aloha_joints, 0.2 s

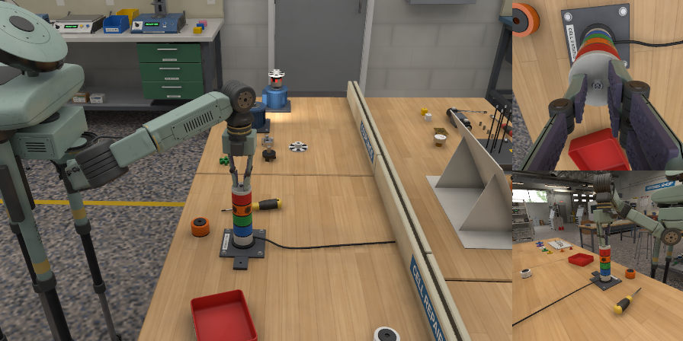R joints 59 117 -76 88 -62 104 -50, 715 -79 220, 0 0 -100, 100 -8 0, 19. Torso joints 572. Base. Camera 838 -1132 848, -7 87 -49, 100 7 -2
[1.035, 2.048, -1.318, 1.535, -1.087, 1.814, -0.865, 0.16, 0.572, 0.000, 0.000, 0.000]

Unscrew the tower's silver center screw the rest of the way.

[1.038, 2.052, -1.322, 1.537, -1.082, 1.809, -0.392, 0.16, 0.572, 0.000, 0.000, 0.000]
